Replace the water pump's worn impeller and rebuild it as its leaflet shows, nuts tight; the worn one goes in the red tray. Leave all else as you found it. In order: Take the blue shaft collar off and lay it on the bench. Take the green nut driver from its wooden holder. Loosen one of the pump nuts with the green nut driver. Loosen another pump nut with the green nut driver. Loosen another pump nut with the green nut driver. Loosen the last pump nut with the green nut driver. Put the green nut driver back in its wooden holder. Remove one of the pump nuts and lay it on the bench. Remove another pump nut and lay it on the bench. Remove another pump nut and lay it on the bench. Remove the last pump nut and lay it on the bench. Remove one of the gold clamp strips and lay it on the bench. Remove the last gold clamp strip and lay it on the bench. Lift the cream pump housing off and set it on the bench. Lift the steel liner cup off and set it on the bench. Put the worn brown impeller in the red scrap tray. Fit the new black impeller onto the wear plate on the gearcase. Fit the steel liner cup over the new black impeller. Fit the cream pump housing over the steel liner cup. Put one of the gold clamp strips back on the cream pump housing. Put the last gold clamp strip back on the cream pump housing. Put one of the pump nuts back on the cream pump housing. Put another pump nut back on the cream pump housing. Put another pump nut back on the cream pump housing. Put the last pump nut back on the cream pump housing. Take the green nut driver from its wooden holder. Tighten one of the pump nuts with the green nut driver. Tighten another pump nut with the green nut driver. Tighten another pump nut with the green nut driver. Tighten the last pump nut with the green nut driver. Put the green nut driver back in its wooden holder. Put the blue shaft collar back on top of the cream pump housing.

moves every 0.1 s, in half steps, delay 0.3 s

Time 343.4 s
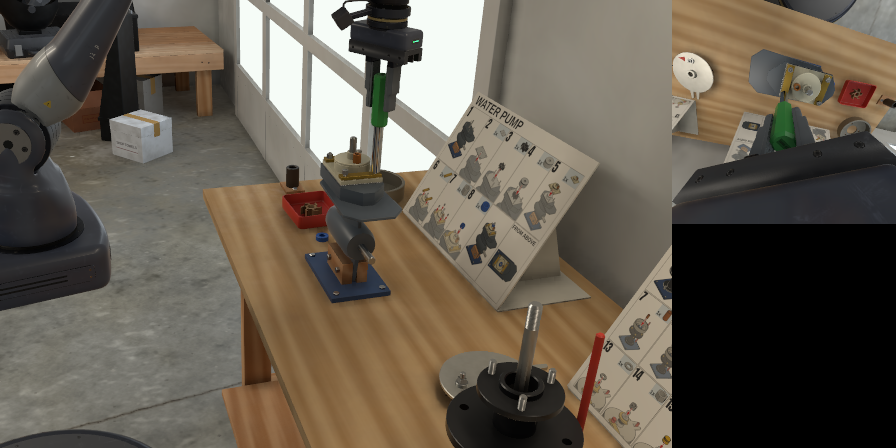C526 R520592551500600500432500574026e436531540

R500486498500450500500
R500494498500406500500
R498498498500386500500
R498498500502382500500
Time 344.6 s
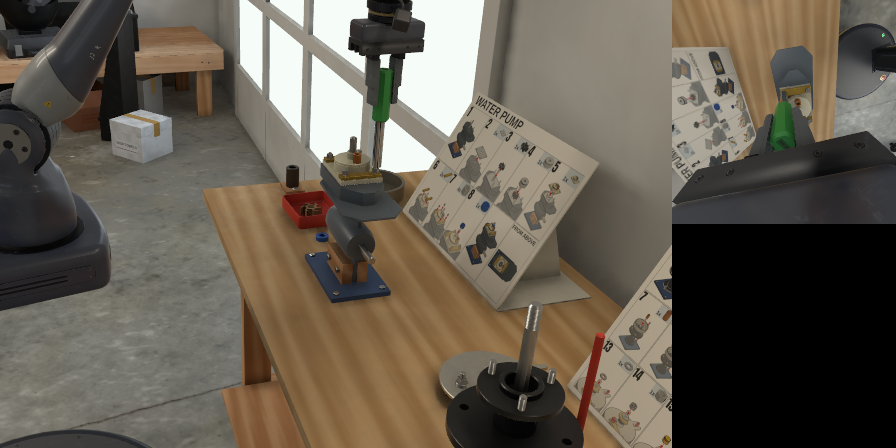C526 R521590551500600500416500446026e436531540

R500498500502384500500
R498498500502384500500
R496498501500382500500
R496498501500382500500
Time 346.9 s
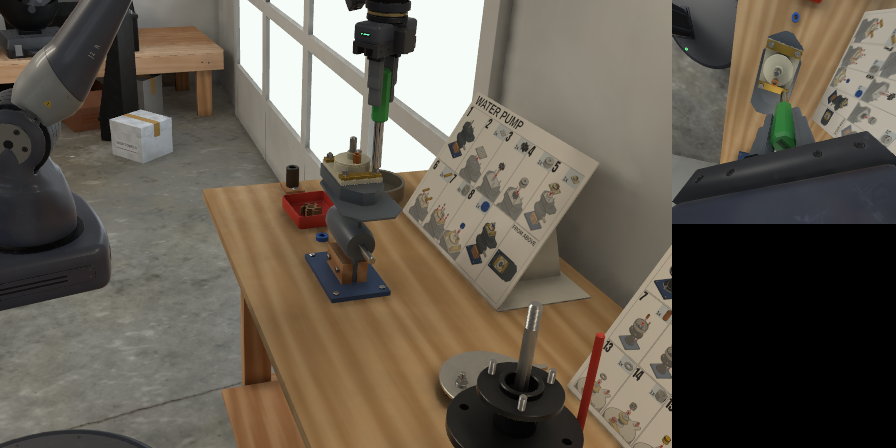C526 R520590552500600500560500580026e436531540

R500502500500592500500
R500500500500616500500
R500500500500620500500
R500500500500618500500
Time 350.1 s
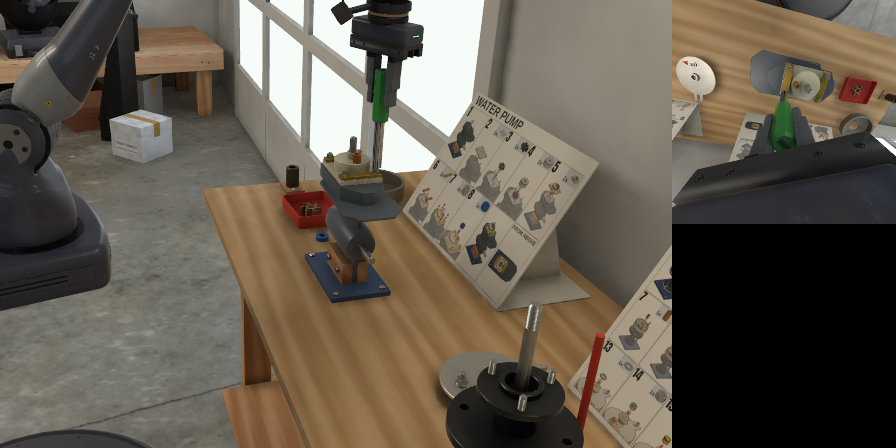C526 R520590551500600500420500560026e436531540

R500498500502382500500
R498496500502380500500
R498498500502382502500
R498498500500380500500
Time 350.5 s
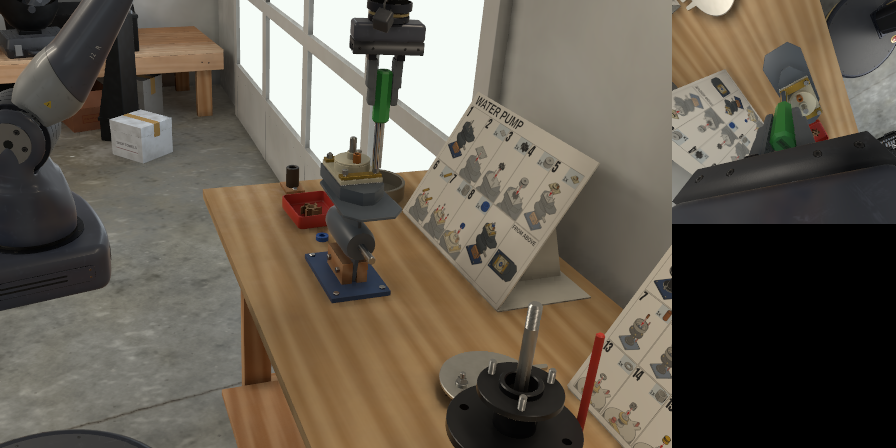C526 R521590551500600499403500477026e437531540

R498498500500382500500
R498496500502384500500
R498498500502382502500
R498498500500384500500
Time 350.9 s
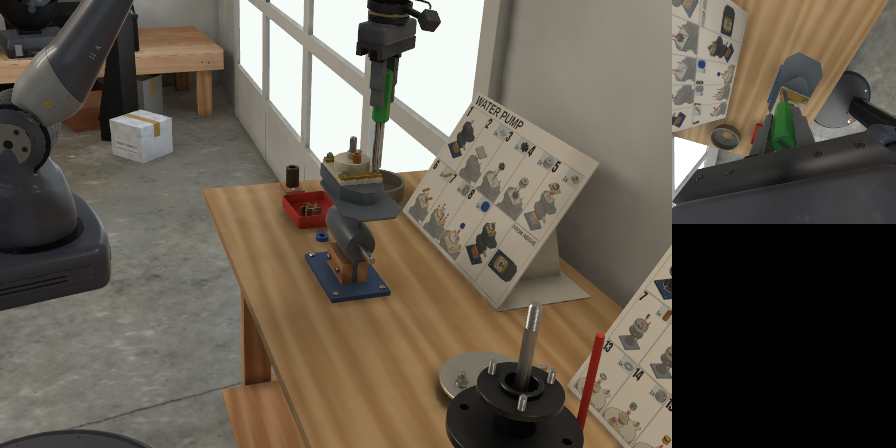C526 R521591551500600500457500410026e437531540

R498498500500382500500
R496498499500382500500
R496498499502382500500
R496496501502382500500
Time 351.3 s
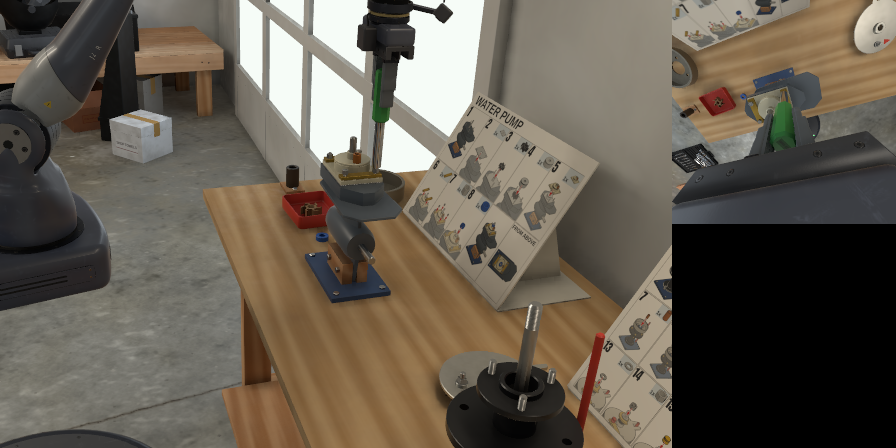C526 R521590552500600500541500409026e437531540

R498498500500382500500
R498498498500382500500
R496498499500382502500
R496498499502382502500
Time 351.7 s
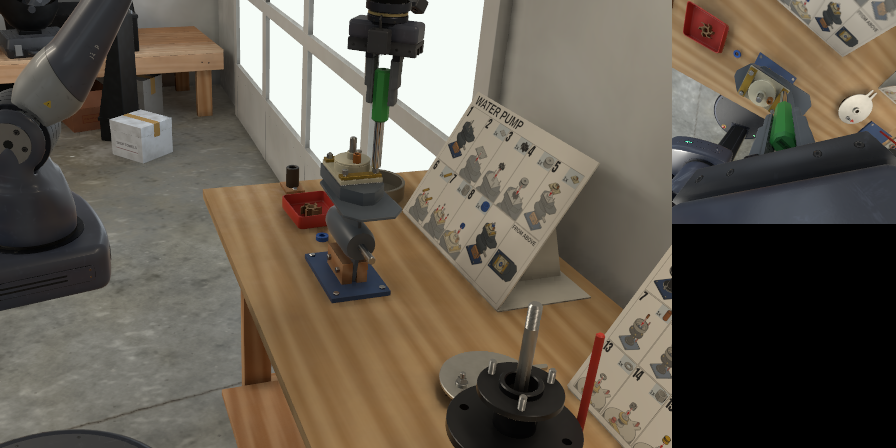C526 R520590552500600500597500474026e436531540

R498498498502392500500
R498498498502430498500
hold
R498498498500496500500
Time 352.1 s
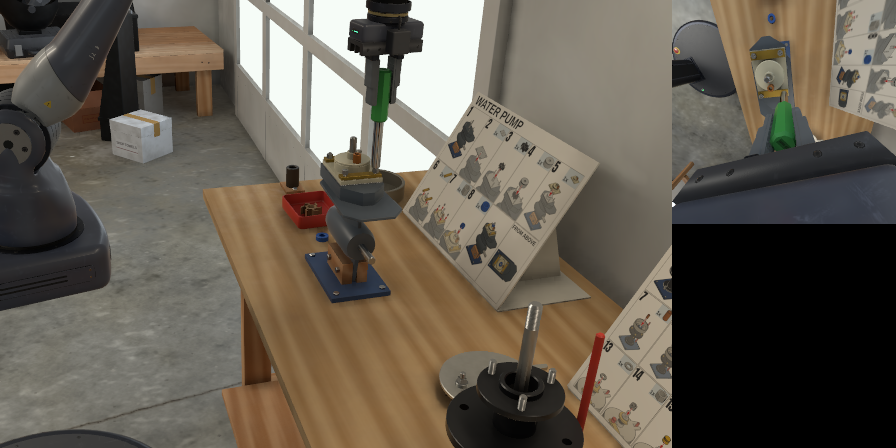C526 R520590552499600500582501558026e436531540

hold
hold
R498500498
R498502498
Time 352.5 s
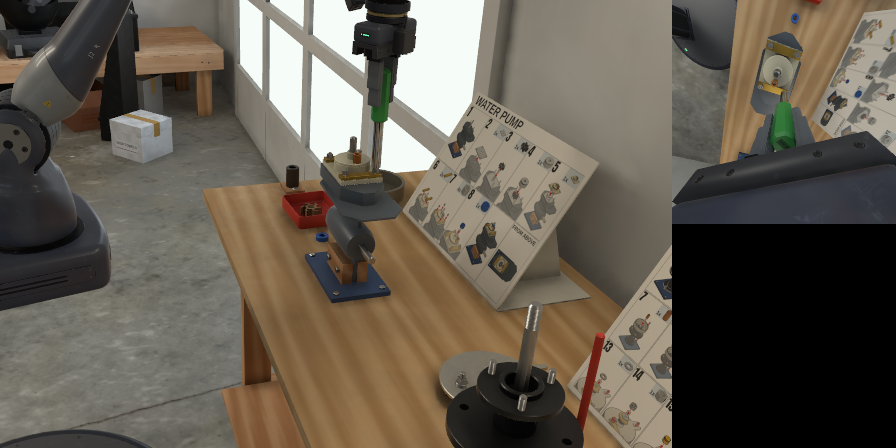C526 R520590552500600500560500580026e436531540

R498506498
R498510498500508500500
R498506500500548500500
R498500500498592500500
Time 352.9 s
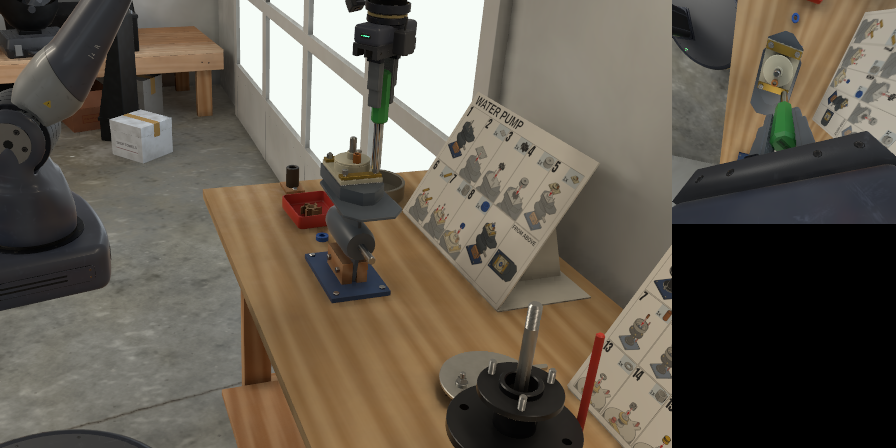C526 R520591551500600500560500580026e436531540

R498498500498612500500
R500498500498618500500
R500498500500620500500
R500498500500616500500
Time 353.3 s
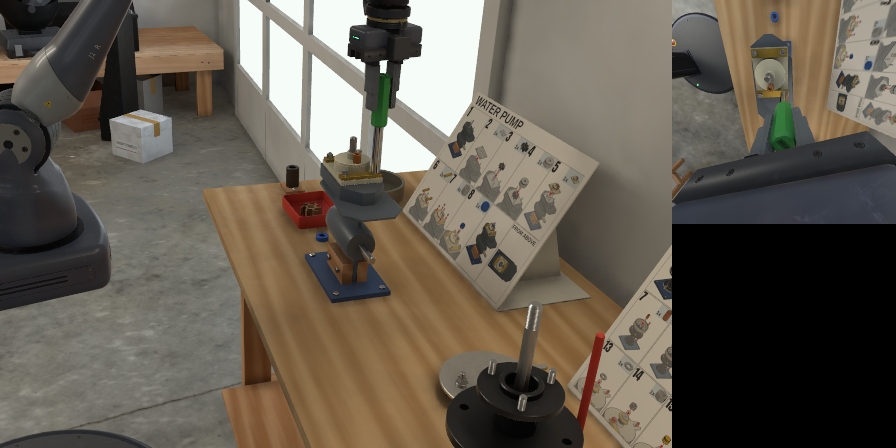C526 R520592552500600500584500554026e436531540

R500498500500620498500
R500498500500620498500
R500498498500618498500
R500498498500620498500
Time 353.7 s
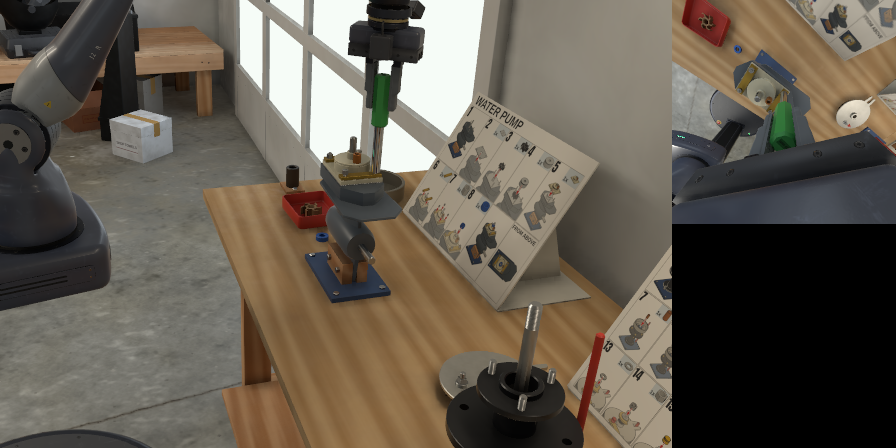C526 R521592552500600500591500459026e437531540

R500498498500620498500
R500498498500618498500
R500498498500618498500
R500498498500618498500
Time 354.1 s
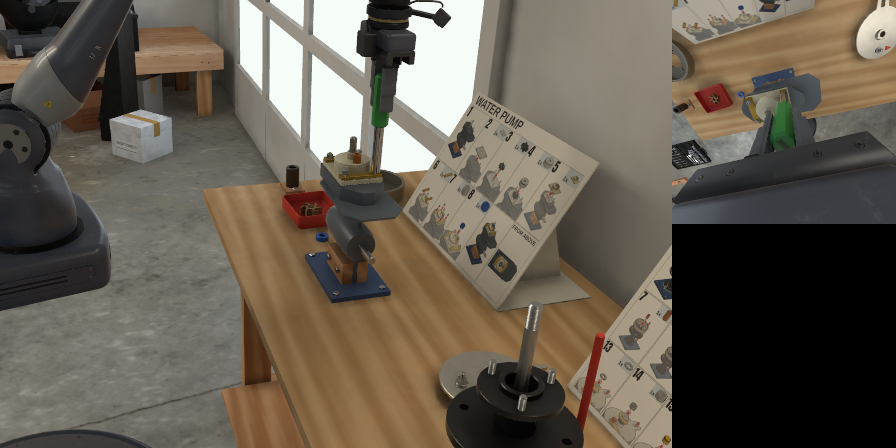C526 R521592551500600500526500404026e437531540

R498498498500620498500
R498498498498620498500
R498498498498618500500
R498498498500620498500
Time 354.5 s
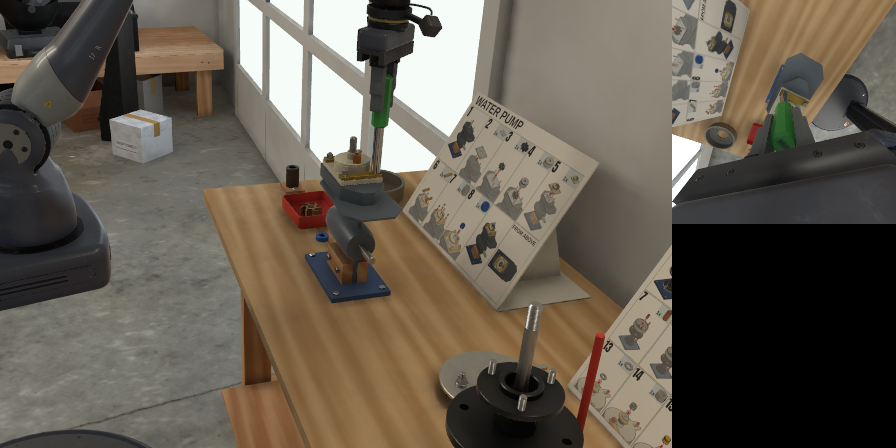C526 R521593551500600500442500419026e437531540

R498498498500618498500
R498498498498618498500
R498498498498620498500
R498498498498620498500
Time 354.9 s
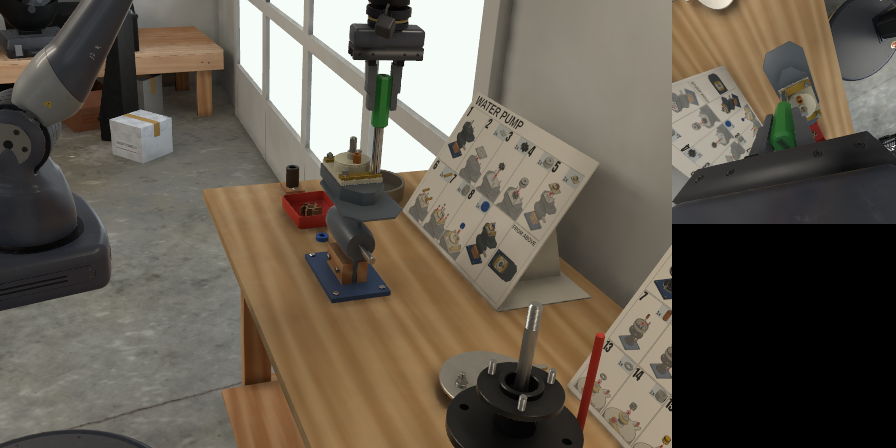C526 R520593551500600500400500493026e436531539

R498498498498618498500
R498498500498608498500
R498490498500566498500
R498484498500512500500
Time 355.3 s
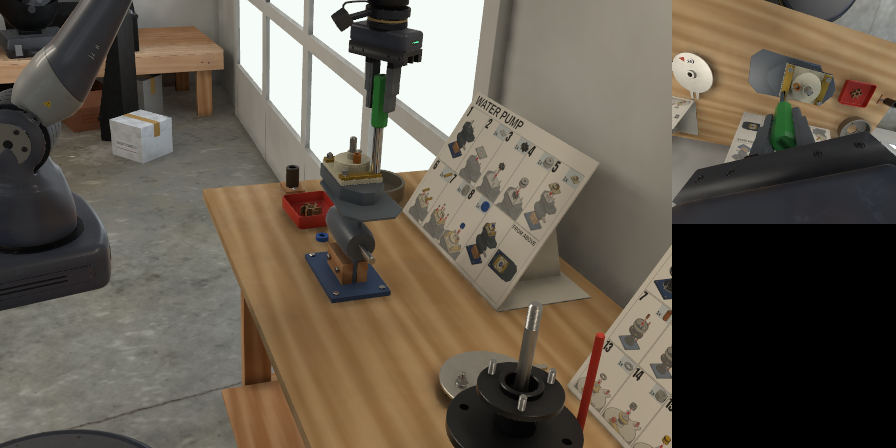C526 R520593551500600500432500573026e436531539

R500486498500450500500
R500494500500404500500
R498498498500386500500
R498498498502382500500
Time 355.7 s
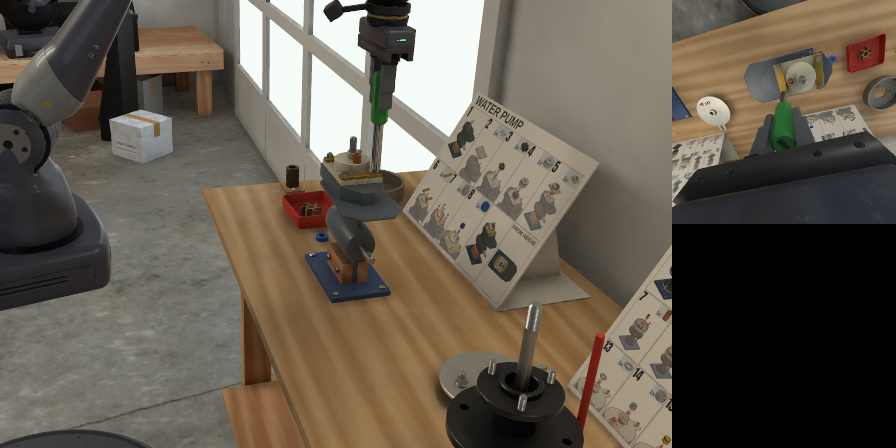C526 R520591551500600500459500591026e436531539

R498498498502384502500
R500498498500384502500
R500498500500382500500
R500496500502380500500
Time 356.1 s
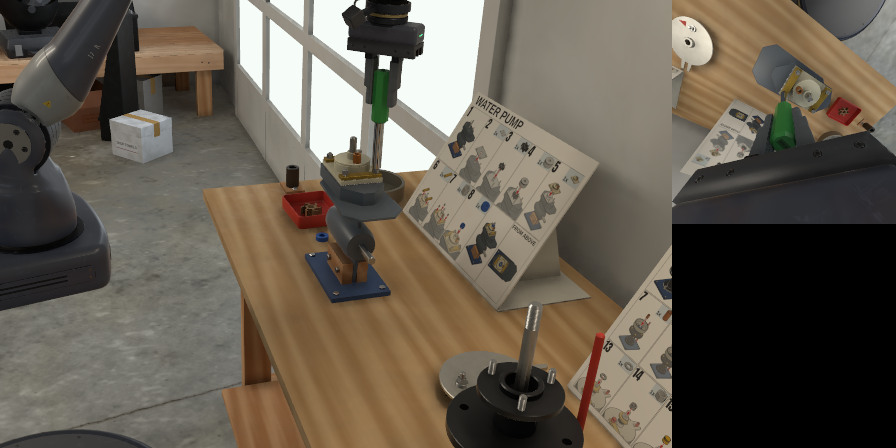C526 R520591551500600500405500530026e436531539

R498496500502384500500
R498498500502382500500
R498498500500382500500
R498498500500384502500
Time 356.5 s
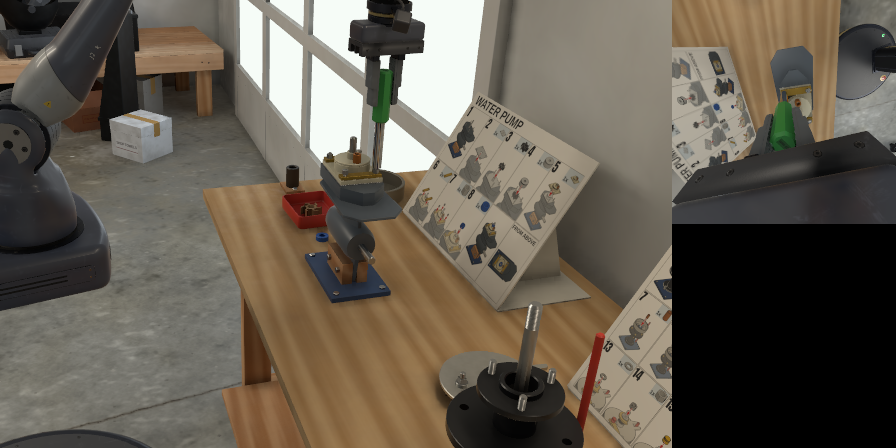C526 R521590551500600500416500446026e436531539

R498498500500382502500
R498498500502382500500
R498498500502382500500
R498498500502382500500
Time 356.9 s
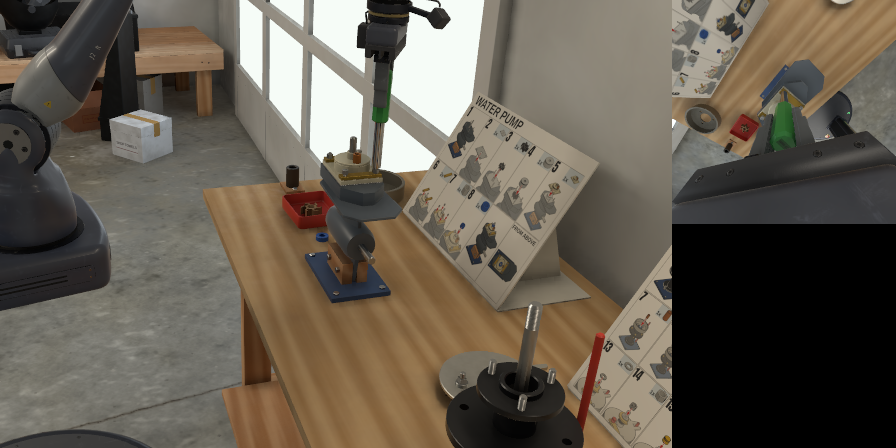C526 R521591551500600500487500401026e437531540

R498498500500380500500
R496496499500382500500
R496498499500384500500
R496498499502382500500
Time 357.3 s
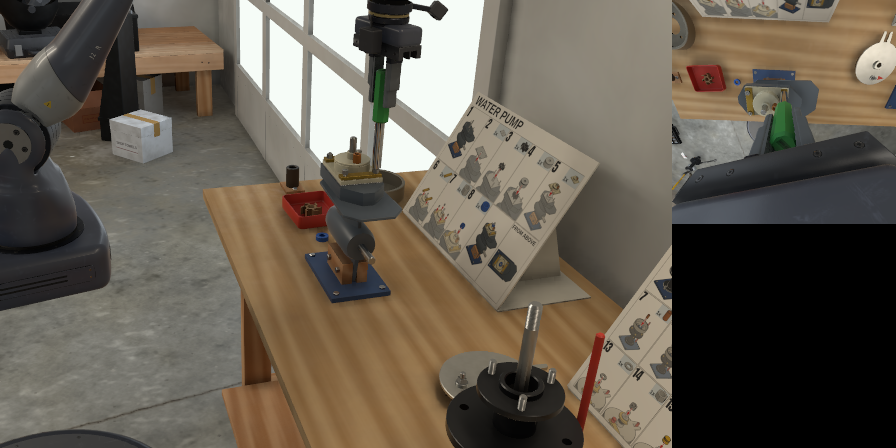C526 R521591552500600500569500428026e437531540

R496498501502380500500
R498498498502382500500
R498498498500382500500
R498498498500392500500
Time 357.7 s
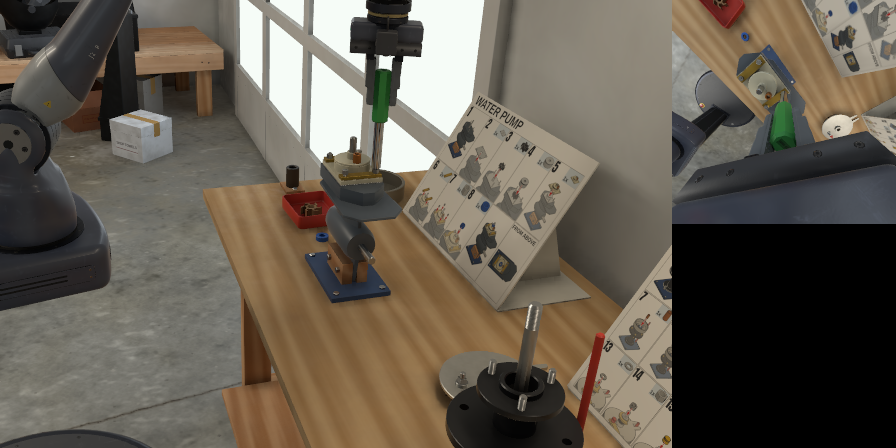C526 R520591552500600500600500507026e436531540

R496498499500432500500
R498498498500474500500
hold
hold
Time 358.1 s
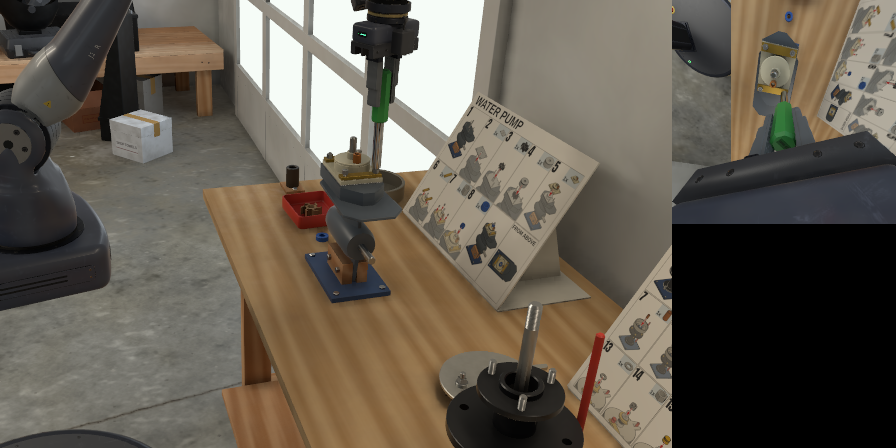C526 R520591552500600500564500577026e436531540

R498500500
R498502500
R498508500
R498510498500508500500
R498506498500546500500
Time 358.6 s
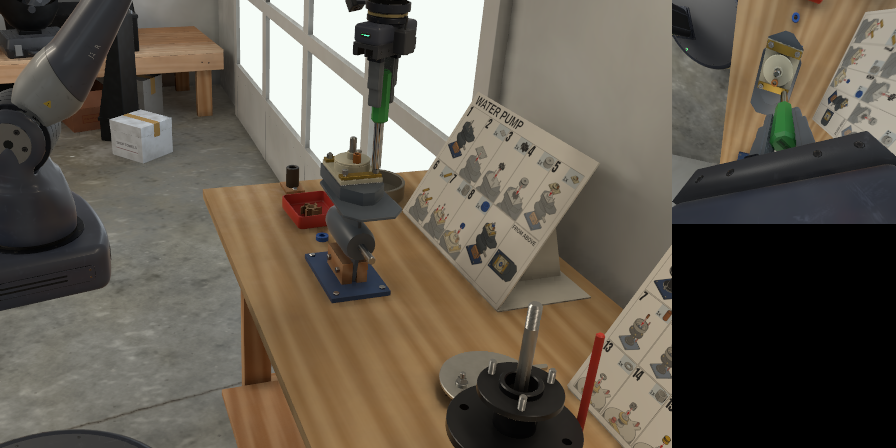C526 R520591552500600500560500580026e436531540

R498500498500590500500
R498498500500610500500
R500498500500614500500
R500498500498614500500
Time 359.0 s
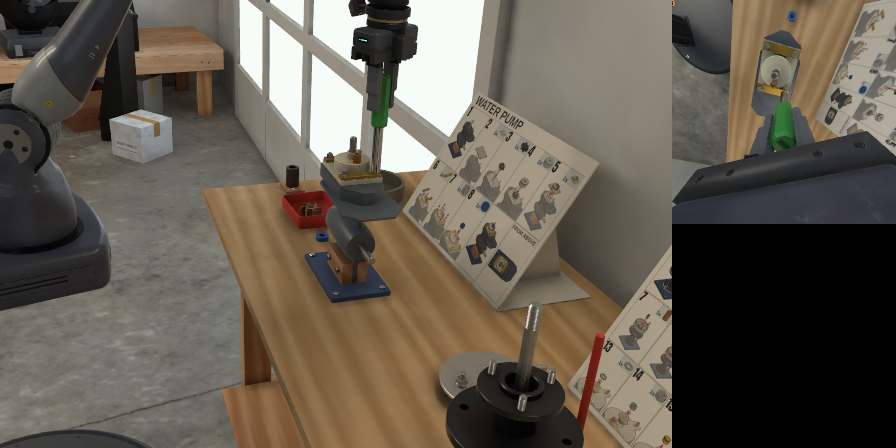C526 R520593552500600500571500570026e436531540

R500498500500614500500
R500498500500614498500
R500498500500614498500
R500498498500614498500
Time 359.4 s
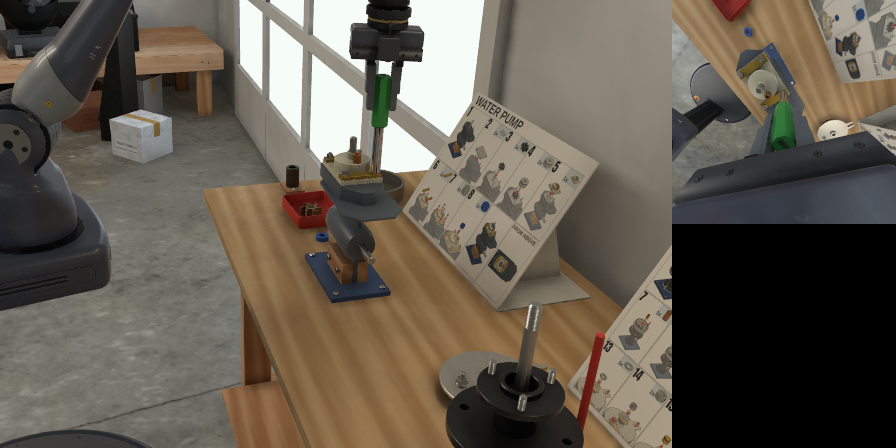C526 R520593552500600500600500495026e437531540

R500498498500614498500
R500498498500614498500
R500498498500614500500
R500498498500614500500
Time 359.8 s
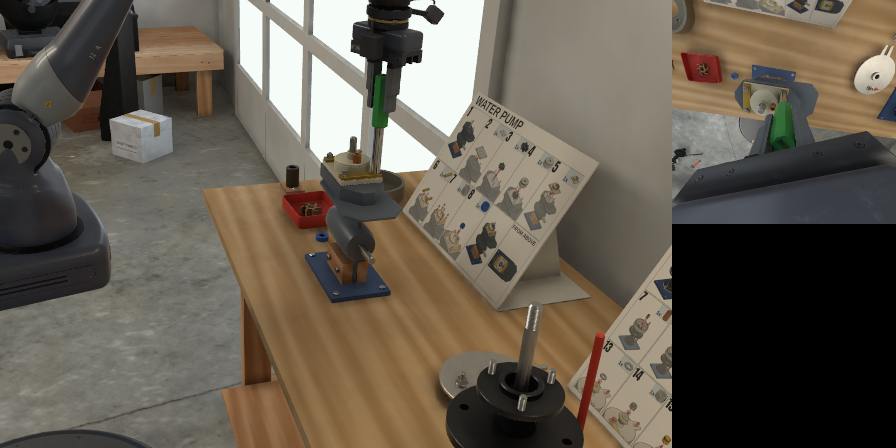C526 R521593552500600500561500421026e437531540

R498498498498616498500
R498498498498614498500
R498498498500614498500
R498498498500614498500
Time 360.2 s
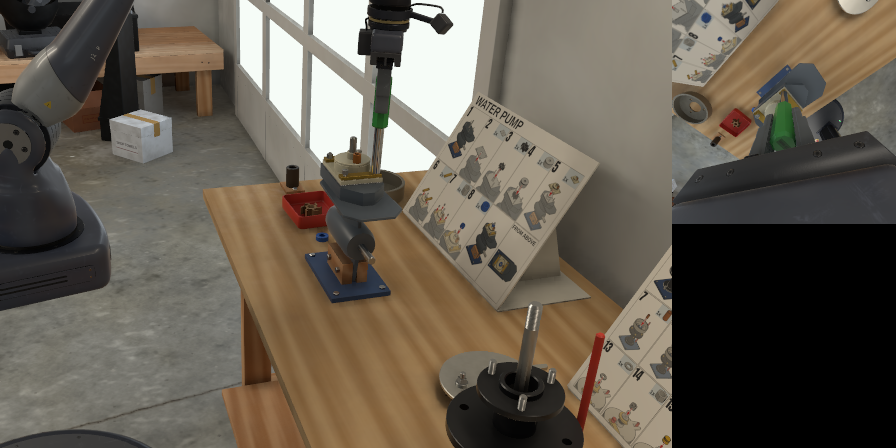C526 R521593551499600500481500402026e437532539

R498498498498614498500
R498498498498614498500
R498498498500612498500
R498498498500604498500
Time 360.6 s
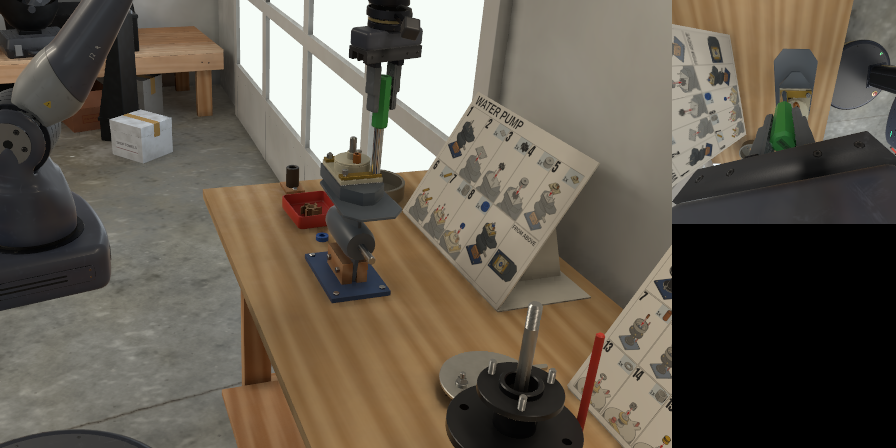C526 R520593551500600500413500450026e436531539

R498498498498594498500
R498498498498582500500
R498498498500572500500
R498498498500564500500
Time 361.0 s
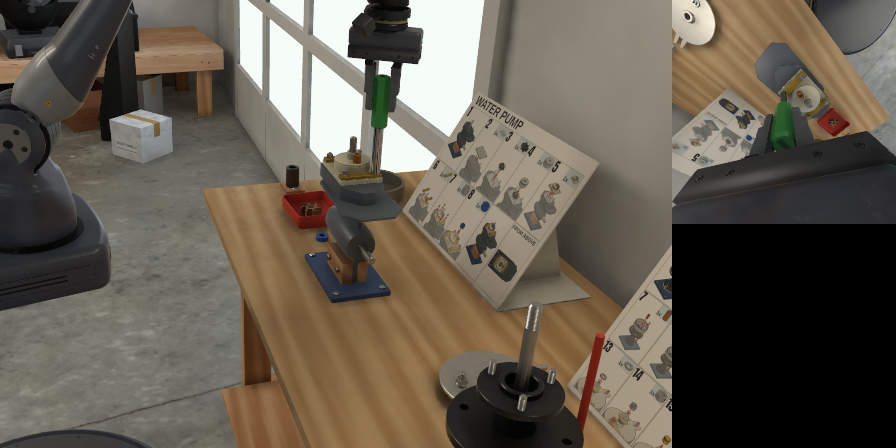C526 R520593551500600500404500529026e436531539

R498498498498556500500
R498498498498536500500
R498498498498516500500
hold
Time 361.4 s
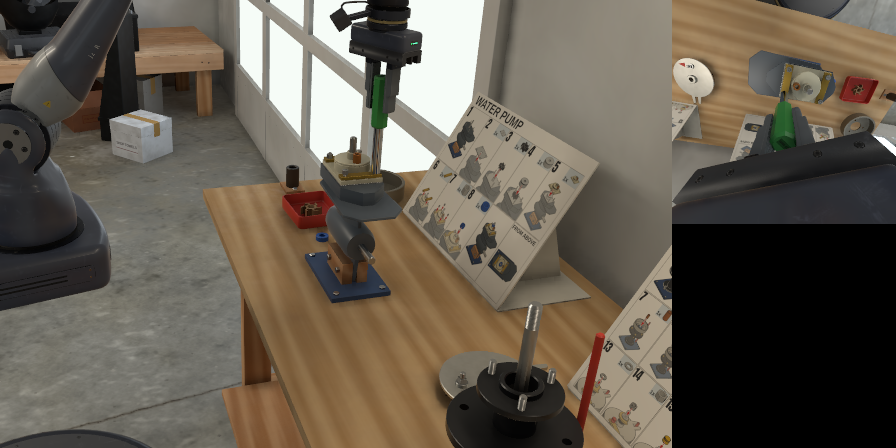C526 R520593551500600500432500573026e436531539

hold
R498498498500506500500
hold
R498498498500502500500
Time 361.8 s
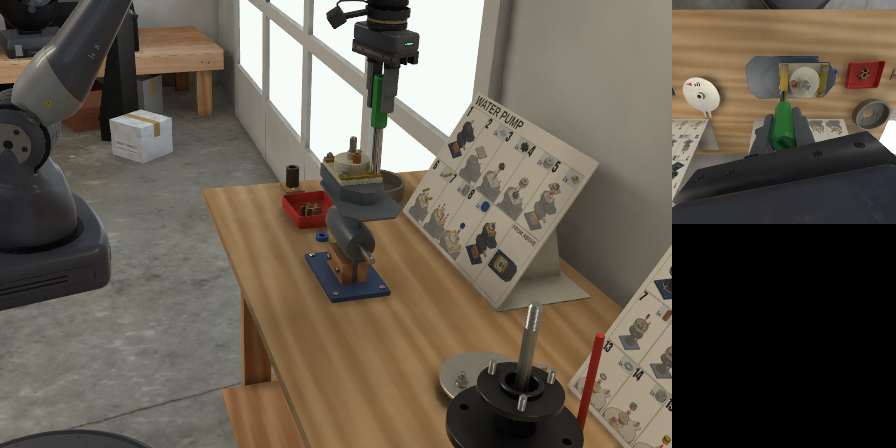C526 R520593551500600500443500582026e436531539

R500498498500496500500
R500496498500488500500
R498488498500488500500
R498482498500490500500
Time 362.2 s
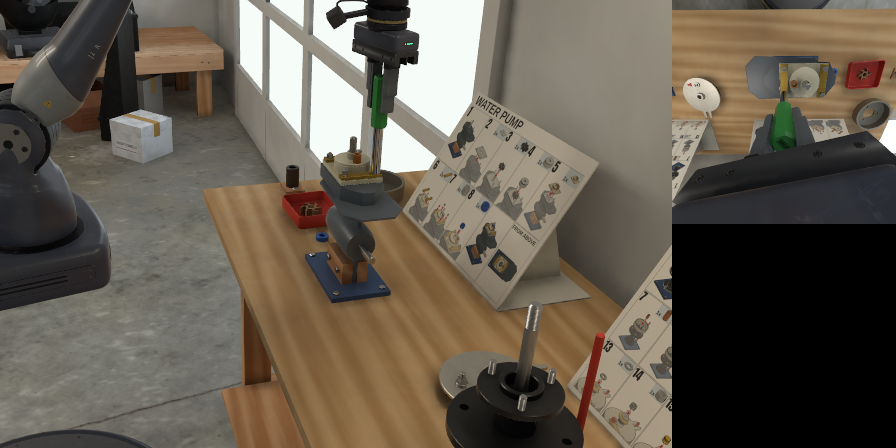C526 R520593551500600500443500582026e436531539

R498482498500470500500
R498488498500442500500
R496488501500414500500
R496486499502396500500
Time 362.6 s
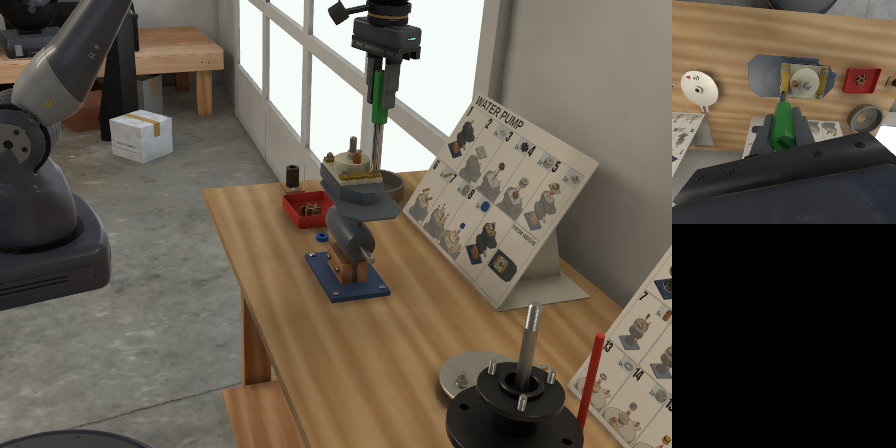C526 R520591551500600500435500576026e436531539

R494484499502388500500
R491486497502386500500
R487486496500386500500
R487488494500386500500
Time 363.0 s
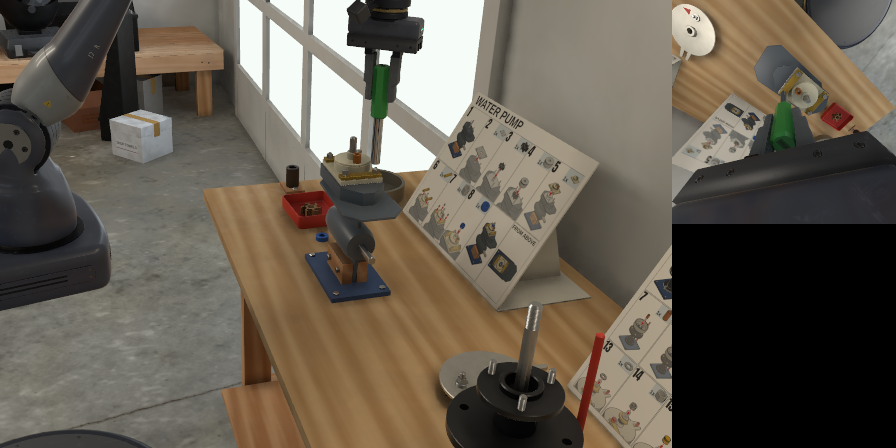C526 R520588551500600500402500519026e436531539

R483490495502386502500
R481492495502386502500
R479492493500388500500
R477494493500386500500
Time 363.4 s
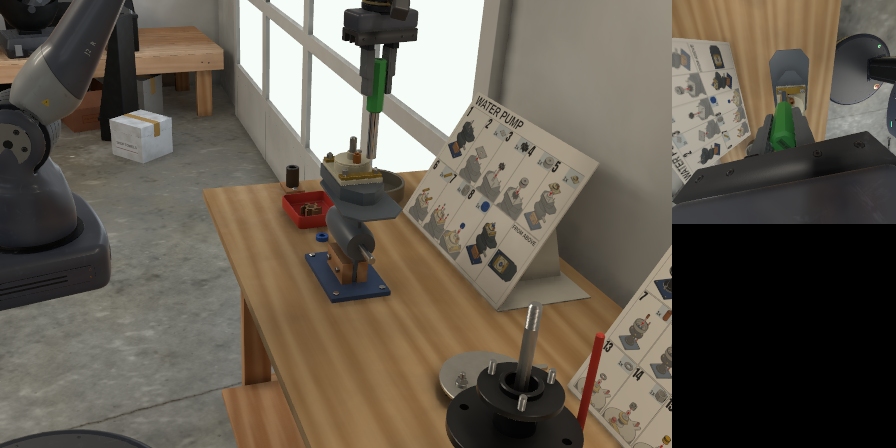C526 R518586550500600500421500439026e434529539

R477496493502386502500
R477498493502386502500
R479500493500386500500
R481500495500388500500
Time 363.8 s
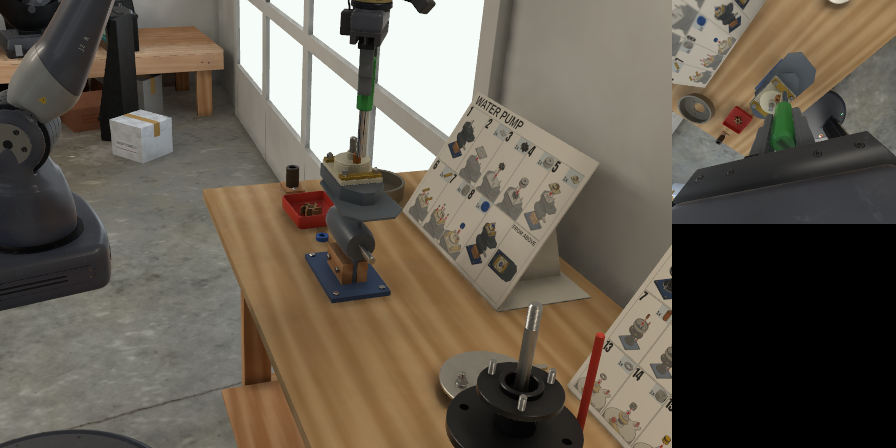C526 R513585549500600500493500400026e430526538

R485504496500388500500
R487506496502386500500
R489508496502386500500
R491508497502386500500
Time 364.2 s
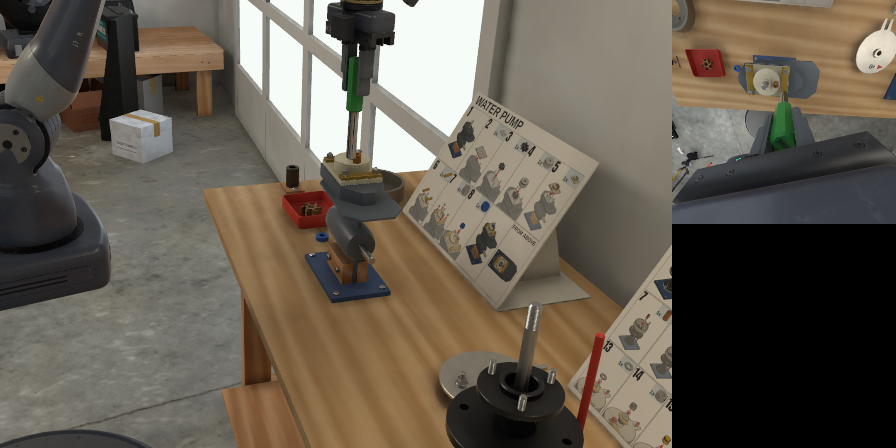C526 R509586548500600500570500429026e426523537

R494510499500388500500
R496510499500390500500
R498508498500404500500
R498506498500426500500
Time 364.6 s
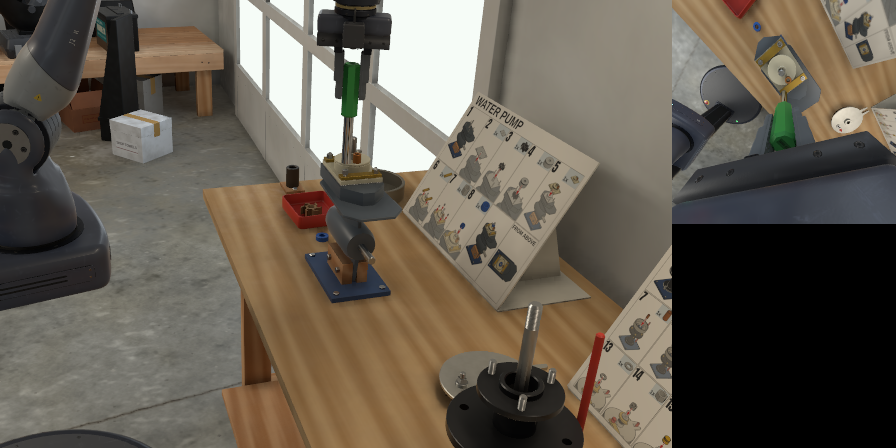C526 R508588547500600500600500506026e424522537

R498502500500460500500
R498500500500486500500
hold
R498498498
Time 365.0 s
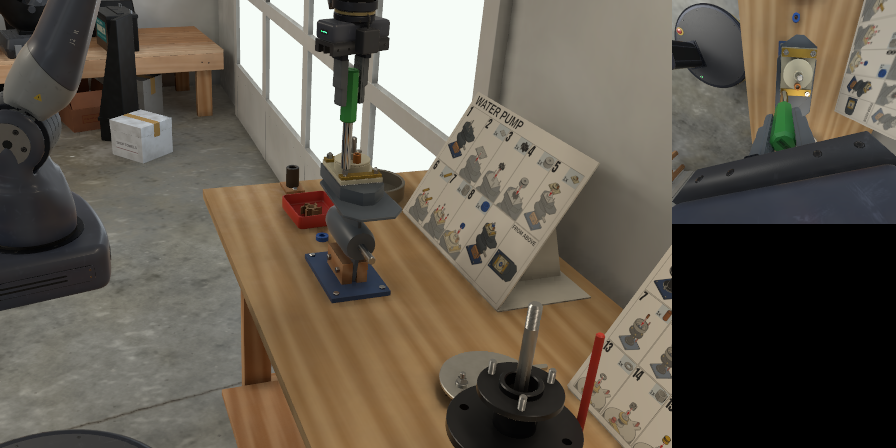C526 R507590547500600500577500564026e423522537

hold
R498500500
R498502500
R498506500
R500510498502506500500
R500508498500546500500
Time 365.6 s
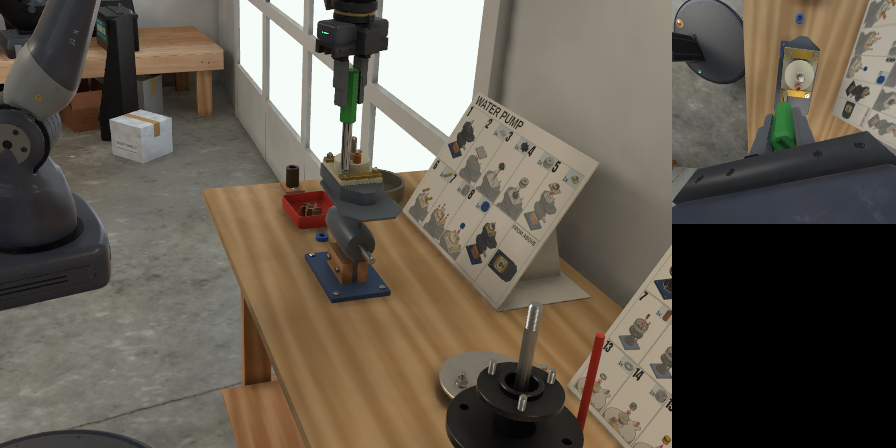C526 R507590547500600500575500566026e423522537

R500502500500590500500
R500498500500610500500
R500498500500614500500
R500498500500616500500
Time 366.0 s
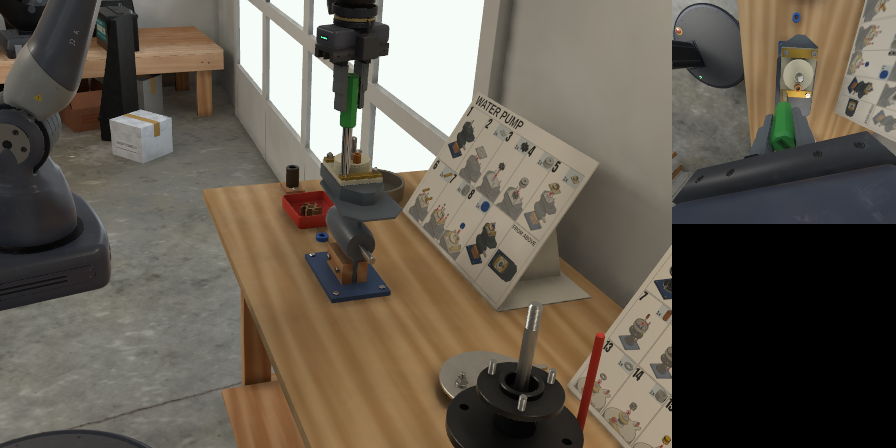C526 R507592547500600500584500555026e424522537

R500498500500616498500
R500498500500614498500
R500498500500614500500
R500498498500616500500
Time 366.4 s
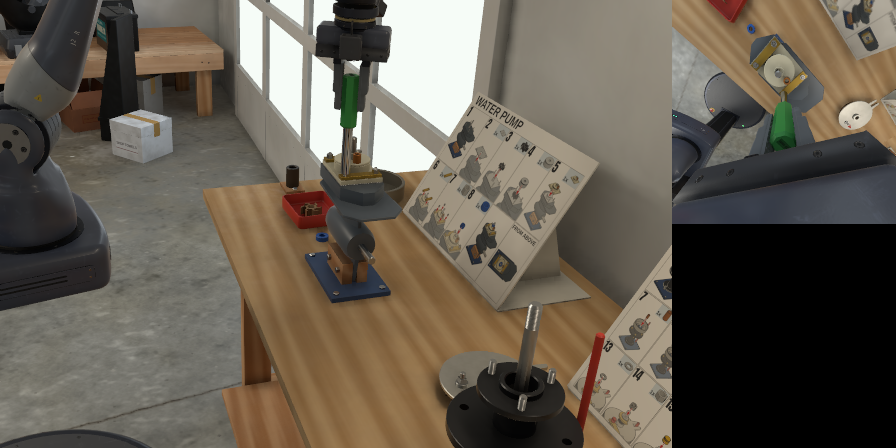C526 R508592547500600500597500475026e424523537

R500498498500614498500
R498498498500612498500
R500498498500614498500
R500498498500614500500
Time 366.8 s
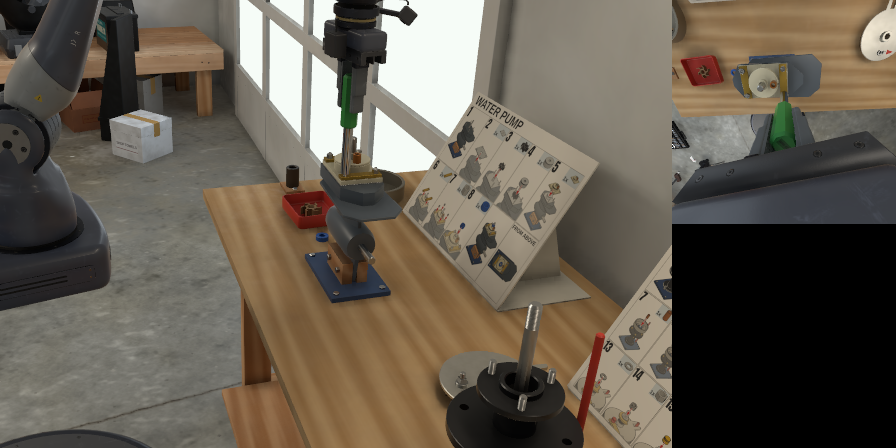C526 R508592547500600500544500410026e424523537

R500498498500616500500
R498498498498616498500
R498498498498614498500
R498498498498616498500
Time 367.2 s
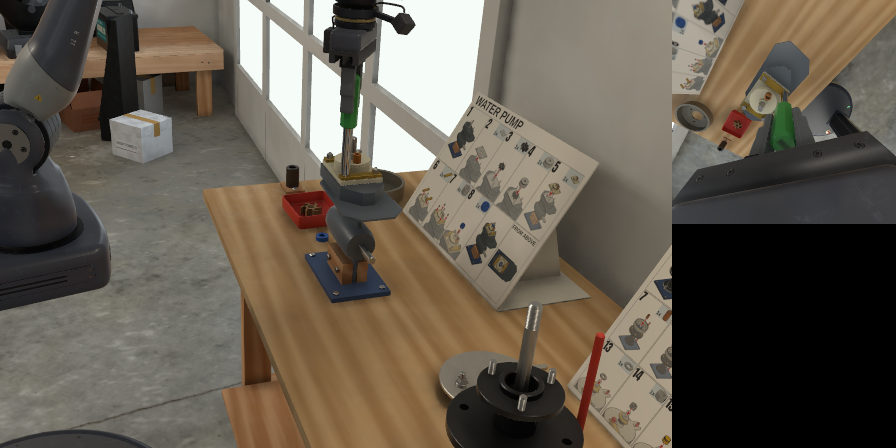C526 R508592547500600500462500408026e424523537

R498498498500616498500
R498498498498616498500
R498498498498614498500
R498498500498614498500
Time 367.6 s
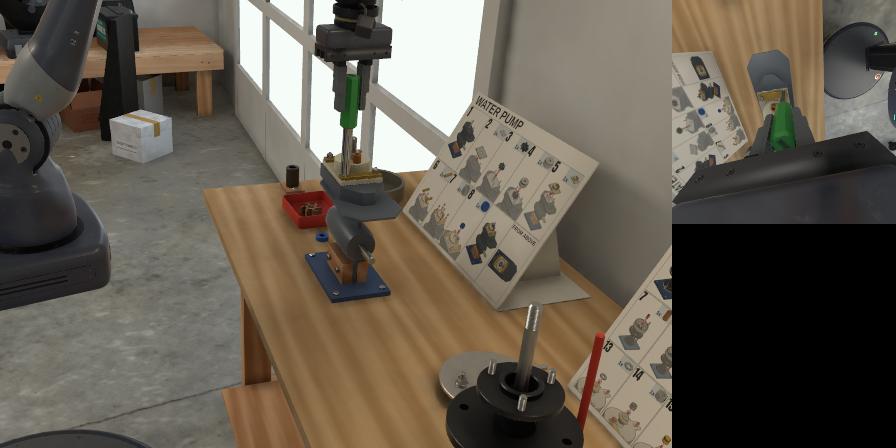C526 R508592547500600500405500468026e424523537

R498498498500616498500
R498498498500616498500
R498496500500606500500
R498490500498564500500
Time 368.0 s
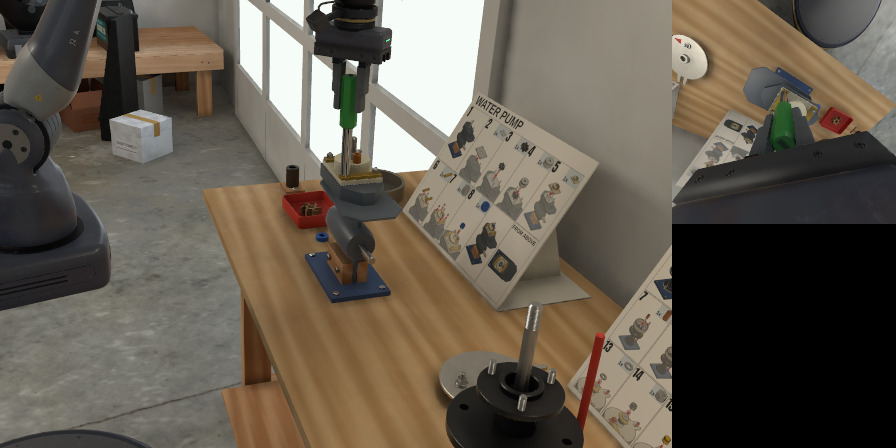C526 R507592547500600500414500550026e424522537

R498484500498510500500
R498486498500450500500
R500494498502406500500
R500498498502386500500
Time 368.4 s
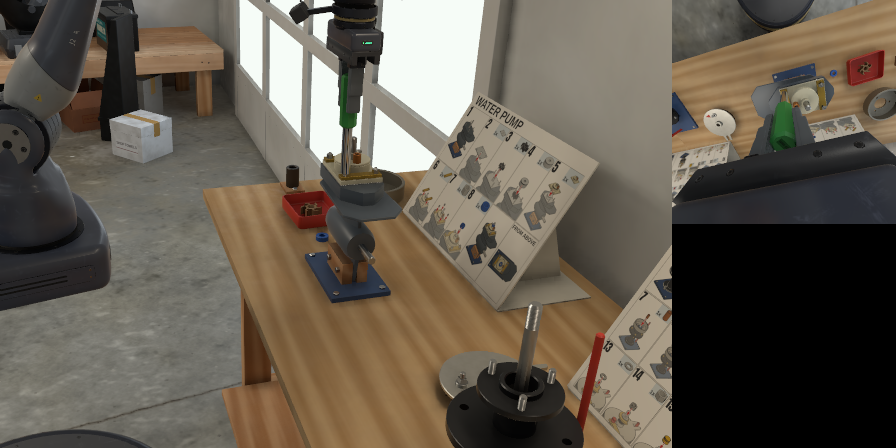C526 R507591547500600500467500594026e424522537

R500498498502382500500
R500498498500384500500
R500498500500382502500
R500498500500380502500
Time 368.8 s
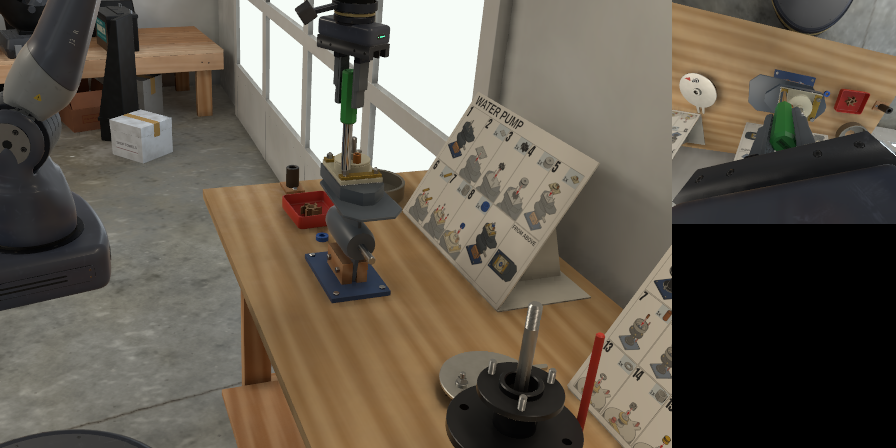C526 R507590547500600500421500561026e423522537

R500498500502382500500
R498498500502382500500
R498498500502382502500
R500498500500382502500
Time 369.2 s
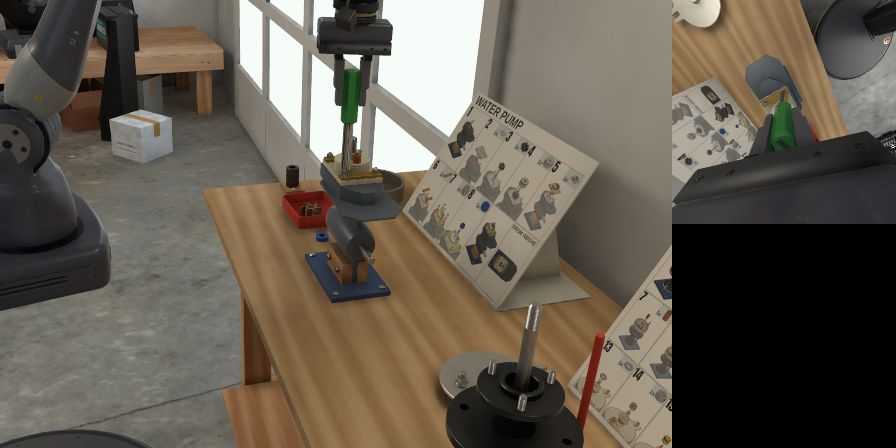C526 R508590547500600499402500479026e424522537

R500498500500380500500
R498498500502382500500
R496498501502382500500
R498500500502380500500
